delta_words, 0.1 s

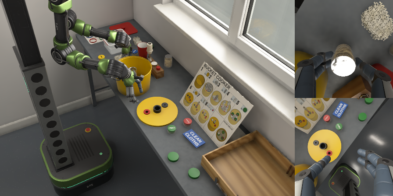R -57 1109 1219, 34 93 -12, -34 1 -94, 66, tips 0 -42 146, 12 41 147, -12 41 147. L -146 1291 1765, 0 100 0, 38 0 93, 49, tips 0 33 145, 12 -33 147, -12 -32 146. Base. Camera 2152, 0 68 73, 100 1 0

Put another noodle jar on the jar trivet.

R right 0 close 1t500500500i500500500m500500500 L up 2 close 16t500486497i500512498m500510498 B500500500
